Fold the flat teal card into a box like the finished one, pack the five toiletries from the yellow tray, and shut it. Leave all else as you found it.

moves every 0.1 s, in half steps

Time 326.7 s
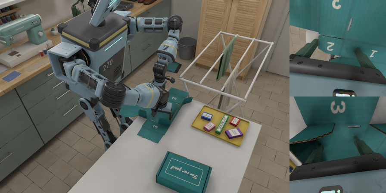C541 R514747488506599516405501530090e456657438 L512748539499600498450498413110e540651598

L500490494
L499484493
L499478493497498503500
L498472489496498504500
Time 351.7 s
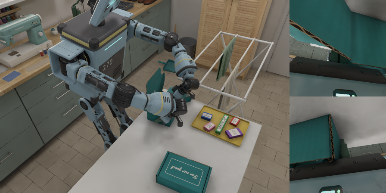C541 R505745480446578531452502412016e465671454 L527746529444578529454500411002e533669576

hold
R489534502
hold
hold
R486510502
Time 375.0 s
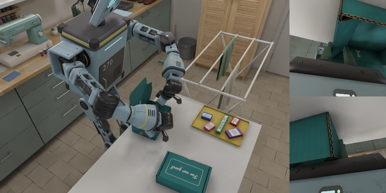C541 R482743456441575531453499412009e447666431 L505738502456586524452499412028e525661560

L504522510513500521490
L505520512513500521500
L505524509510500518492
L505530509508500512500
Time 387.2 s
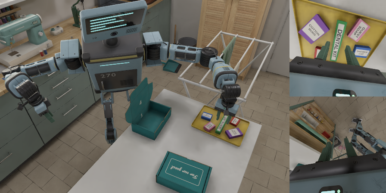C541 R365713458524597504453508588038e303680513 L598737469500600500417500556046e585678544

L499500499
hold
hold
L509514508500498500500
L515528514
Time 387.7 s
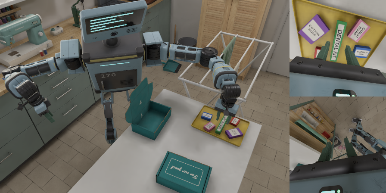C541 R364713458524597504453508588038e303680513 L598738469500600500417500556046e585678544

L511538512500498500500
L504540504
L500532500
L499518499
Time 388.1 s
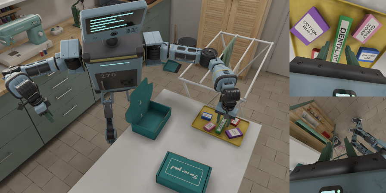C541 R365713458524597504453508588038e303680513 L600745471500600500417500555046e585680545

L500508500
L500502500
hold
L500500500500500500480
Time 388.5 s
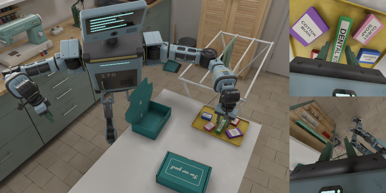C541 R365713458524597504453508588038e303680513 L600746471500600500417500555046e585681545

hold
hold
hold
hold
hold
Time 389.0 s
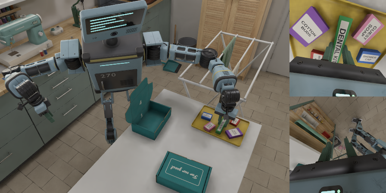C541 R365713458524597504453508588038e303680513 L600746471500600500417500555027e585681545

L500480500
L497458500
L479434500
L457424503
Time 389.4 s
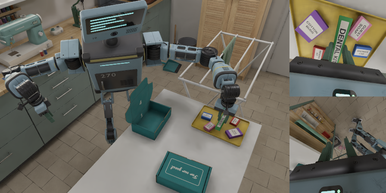C541 R365713458524597504453508588038e303680513 L597736471500600500417500555027e585679546

L433432503500498500500
L410454505
L392470505501498499500
L384476504e498490491
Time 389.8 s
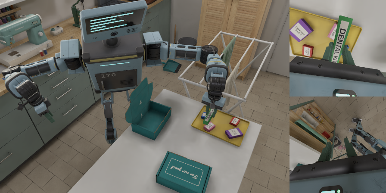C541 R365713458524597504453508588038e303680513 L577727472501600500416501554027e586676548

L379482505501498501500e497490484
L376488505501496501500e493494471
L375494507501496501500e490500461
L375496504e487498455
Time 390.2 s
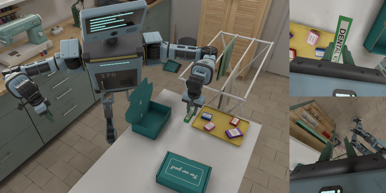C541 R365713458524597504453508588038e303680513 L550724473501600500415501552027e584675542

L375502504501498501500e481498442
L372502501501496501500e476500433
L375502501e468500427
L381504501500498500500e463500426
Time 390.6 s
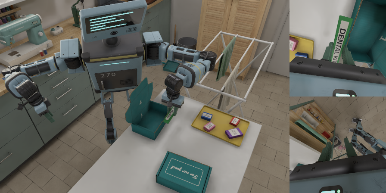C541 R365713458524597504453508588038e303679513 L523724473500600500414500551027e579675528

L392508505e462502430
L407512507e461504438
L424520508
L440526508
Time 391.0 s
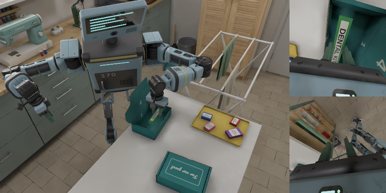C541 R365713458524597504453508588038e303680513 L504728475501600500414501550027e571676515

L466520506
hold
hold
hold
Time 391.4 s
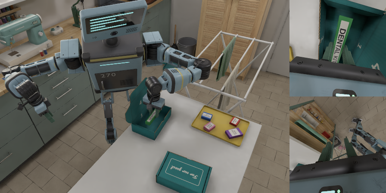C541 R365713458524597504453508588038e303680513 L502730475501600500414500550027e568677512

hold
L506518495
L510540491
L507560493500498500500
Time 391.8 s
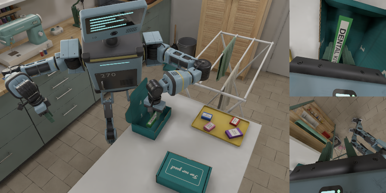C541 R365713458524597504453508588038e303680513 L503735474500600500413500550027e569679512

L503570497
L500558500
L500536500
L500522500
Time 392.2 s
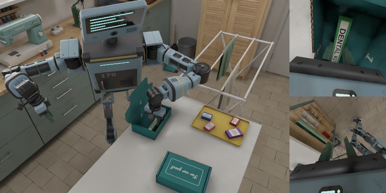C541 R365713458524597504453508588038e303680513 L503746474501600500413500550027e568685513

L500514500
L500508500
hold
hold
L500506500501500501507
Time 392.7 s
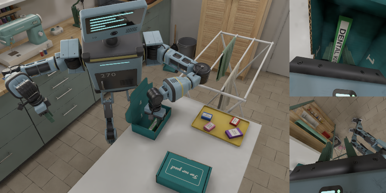C541 R365713458524597504453508588038e303680513 L503747474500600500413500550028e568686513

hold
L500504500500500500500
hold
L500488500e501486499
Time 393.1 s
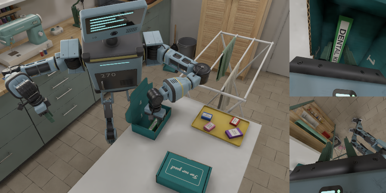C541 R365713458524597504453508588038e303680513 L503747474500600500413500550035e568686513

L500468500
L501444499
L504426499
L519416494
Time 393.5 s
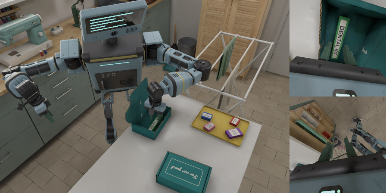C541 R365713458524597504453508588038e303680513 L504735474500600500413500550035e569680513

L546412486
L578426482503506497511
L602454482504514496500
L620478485506520492518e531486550
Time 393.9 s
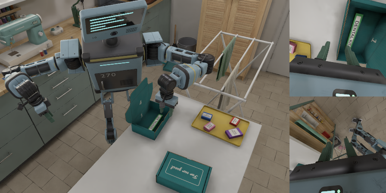C541 R365713458524597504453508588038e303680513 L522721470502600502417501555052e574674520

L634488485508524491500e527488548
L638494487509526489500e523496544
L640498486509526489500e519498539
L638510487510526491500e514500531
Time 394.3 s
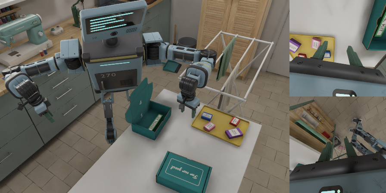C541 R365713458524597504453508588038e303680513 L551720467510599508429502570058e580673530

L638518484510526491500
L624530486509522492500
L597540489506516495500
L570552491503510495500
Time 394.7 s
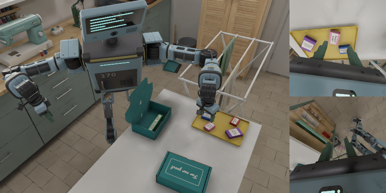C541 R365713458524597504453508588038e303680513 L574726465515598512439499579058e581674533

L544566493
L524556494500502497500
L510530496
L501506499
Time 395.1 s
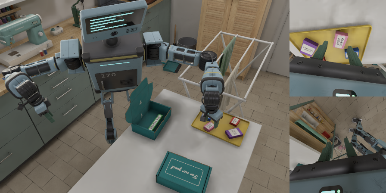C541 R365713458524597504453508588038e303680513 L581736464517598513440500580058e581678533

hold
hold
hold
L501514507
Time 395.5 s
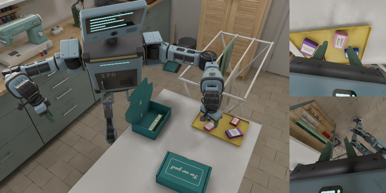C541 R365713458524597504453508588038e303680513 L580736464517598512440500580058e581678533

L502530514500498500500
L503540513
L501542504
L500532500
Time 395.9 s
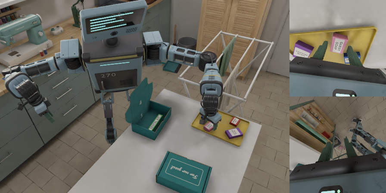C541 R365713458524597504453508588038e303680513 L581745466517598513440500580058e582680534

L499518499
hold
L500502500
L500500500500500500479
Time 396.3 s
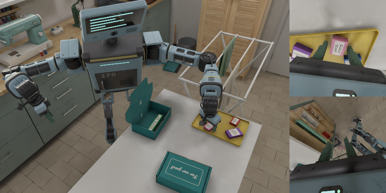C541 R365713458524597504453508588038e303680513 L581746466517598513440500580058e581681534

L500502500
hold
hold
hold
hold
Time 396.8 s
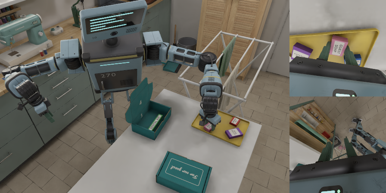C541 R365713458524597504453508588038e303680513 L581746466517598513440500580039e581681534

L500478500
L496454501500498500500
L474428501499488501500e502472506
L449418503496476501500e500468497
